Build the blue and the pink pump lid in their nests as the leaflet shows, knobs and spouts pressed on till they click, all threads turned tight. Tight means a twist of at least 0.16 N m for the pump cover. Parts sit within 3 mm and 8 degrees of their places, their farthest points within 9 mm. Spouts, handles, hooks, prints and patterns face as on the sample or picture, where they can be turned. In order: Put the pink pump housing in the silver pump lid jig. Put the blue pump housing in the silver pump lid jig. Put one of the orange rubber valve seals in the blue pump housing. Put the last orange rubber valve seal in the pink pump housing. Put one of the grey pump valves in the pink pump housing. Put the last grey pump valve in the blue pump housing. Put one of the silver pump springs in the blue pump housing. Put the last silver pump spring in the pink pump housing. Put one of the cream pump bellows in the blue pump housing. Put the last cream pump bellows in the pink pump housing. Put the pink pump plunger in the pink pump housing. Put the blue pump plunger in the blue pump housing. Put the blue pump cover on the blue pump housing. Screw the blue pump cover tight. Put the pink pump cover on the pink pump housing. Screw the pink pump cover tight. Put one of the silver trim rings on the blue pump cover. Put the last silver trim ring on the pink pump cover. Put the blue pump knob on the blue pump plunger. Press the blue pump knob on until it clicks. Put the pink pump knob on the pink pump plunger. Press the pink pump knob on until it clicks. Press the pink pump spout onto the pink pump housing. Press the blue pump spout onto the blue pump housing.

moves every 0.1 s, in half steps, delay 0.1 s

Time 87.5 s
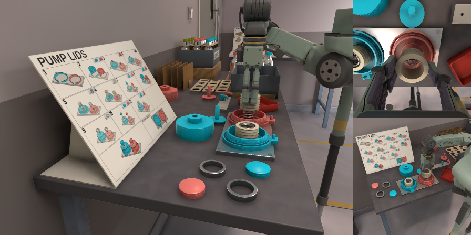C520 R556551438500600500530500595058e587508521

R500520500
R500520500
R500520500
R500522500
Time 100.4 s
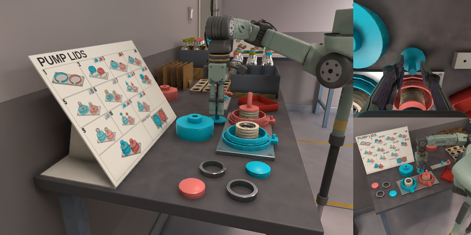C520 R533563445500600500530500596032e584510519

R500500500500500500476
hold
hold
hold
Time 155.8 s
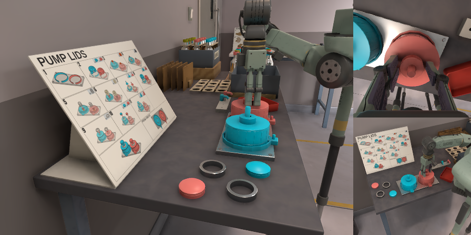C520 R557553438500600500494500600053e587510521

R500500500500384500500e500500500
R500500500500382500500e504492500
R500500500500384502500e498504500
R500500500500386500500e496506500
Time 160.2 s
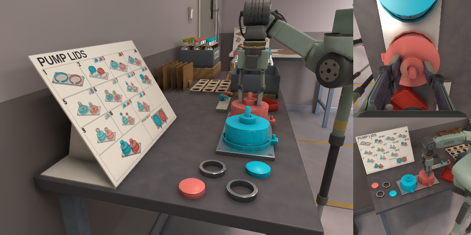C520 R557554438500600500411500545042e593500521

R500500500500616500500e496506500
R500500498500614500500e500498500
R500500498500616500500e500500500
R502500500500616500500e504494498
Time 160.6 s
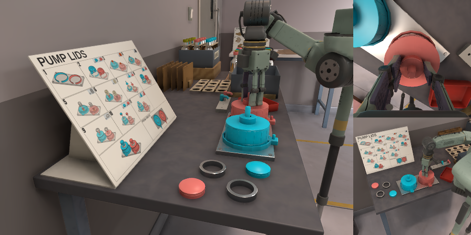C520 R557554438500600500473500596042e593501521

R500500500500616500500e504494500
R500500500500618500500e502496500
R500500500500618500500e496504500
R500500500500616500500e496504498
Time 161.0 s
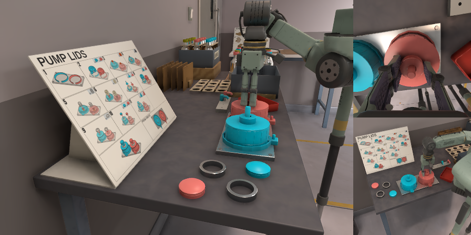C520 R557554438500600500552500586042e593500521

R500500500500618500500e502496500
R500500500500608500500
R500500500500594500500e516474494
R500500500500568500500e502498500
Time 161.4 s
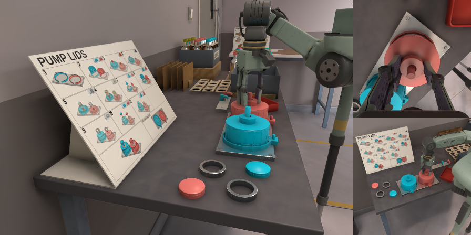C520 R557554438500600500597500522042e594498520

R500500500500534500500
hold
hold
R500500500500498500510
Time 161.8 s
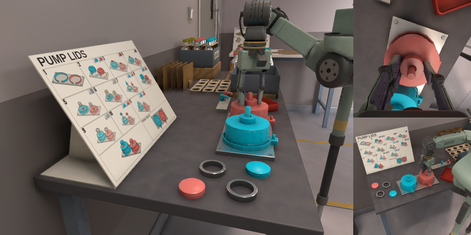C520 R557554438500600500600500500042e594497520

hold
R500500500500500500500
hold
R500500500500496500500
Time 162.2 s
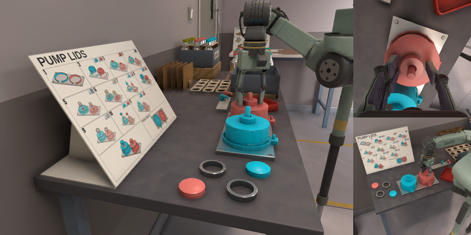C520 R557554438500600500600500500053e594498520

R500500500500468500500
R500500500500436500500
R500500500500408500500
R500500500500394500500
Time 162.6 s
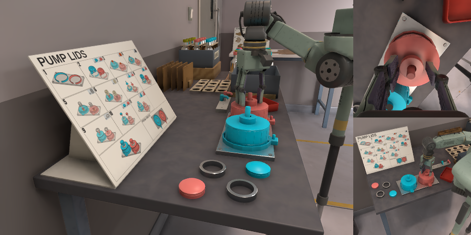C520 R557554438500600500595500530053e592502521

R500500500500386500500e478534498
R500500500500384500500e488518497
R502500500502384500500e496504500
R500500500500382500500e500496498
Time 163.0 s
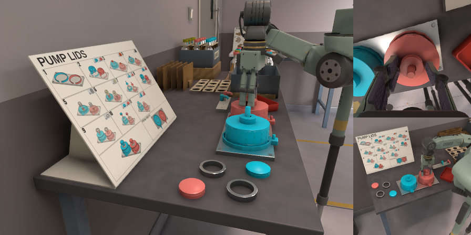C520 R557554438500600500545500590053e587510522

R500500500500382500500e498500498
R500500500500384500500e498504500
R500500500500384500500e502498500
R500500500500384500500e506490499
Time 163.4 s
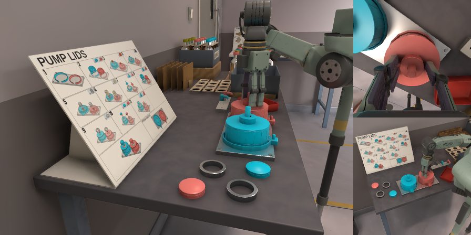C520 R557554438500600500463500593053e587511522

R500500500500384500500e498502500
R500500500500384500500e498502500
R500500500500384500500e500498500
R500500500500382500500e502496500
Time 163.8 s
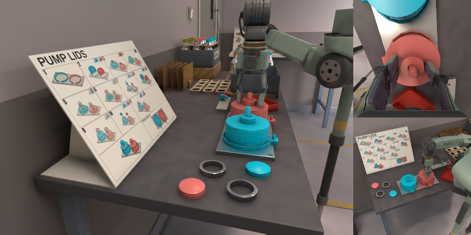C520 R557554438500600500407500537053e587511521

R500500500500382500500e500500500
R500500500500384500500e500502502
R500500500500384500500e498502500
R500500500500384500500e500500500
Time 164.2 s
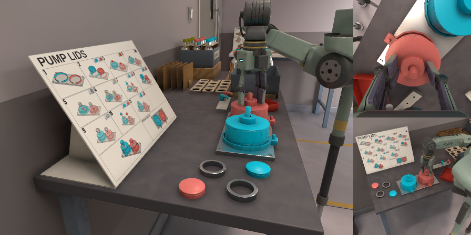C520 R557554438500600500410500455053e587511521

R500500500500384500500e502496500
R500500500500382500500e500502502
R500500500500384500500e498504500
R500500498500382500500e500498500
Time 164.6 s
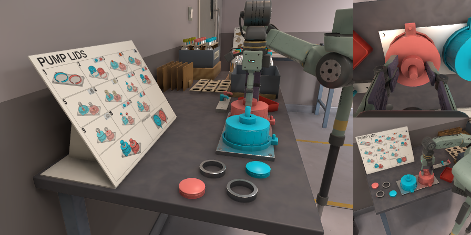C520 R557554438500600500472500404053e587510521

R500498498500384500500e506488501
R500500500500386500500e500502502
R500500502500398500500e488528503
R500500500500418500500
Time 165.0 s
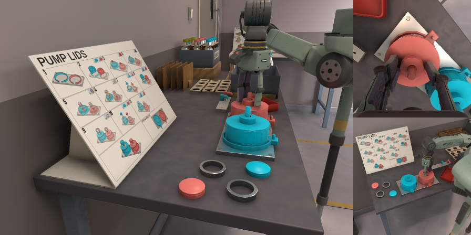C520 R557554438500600500552500414053e587510521

R500500500500452500500
R500502500500480500500
hold
R500500500500500500486
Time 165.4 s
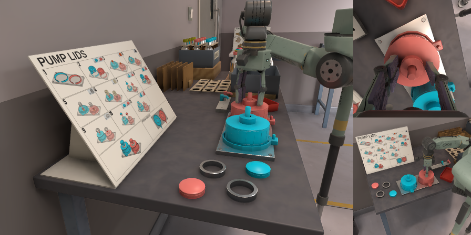C520 R557554438500600500575500433053e583517521

hold
hold
hold
hold
